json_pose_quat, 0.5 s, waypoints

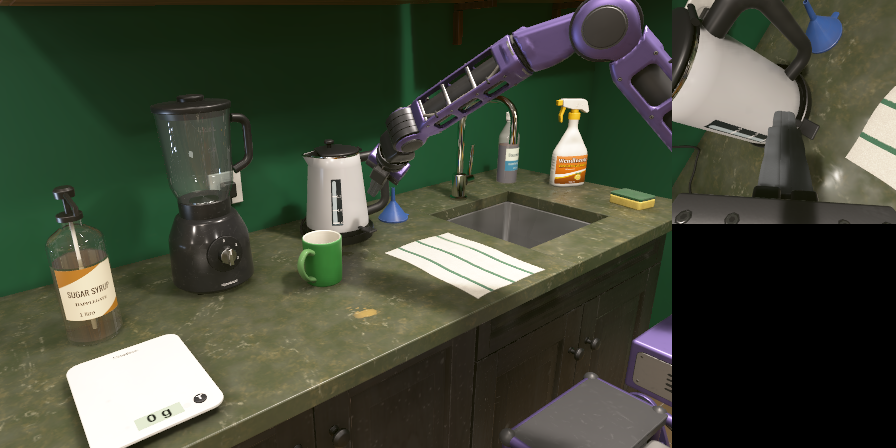R 676 182 140, 70 -23 -67, -69 -47 -56, 0. Camera -208 887 470, 78 -53 -34, -57 -82 -4
{"arm": {"position": [0.676, 0.182, 0.140], "rotation": [0.108, -0.764, 0.504, -0.389], "gripper": 0.000}}

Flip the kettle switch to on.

{"arm": {"position": [0.685, 0.183, 0.063], "rotation": [0.091, -0.759, 0.529, -0.368]}}
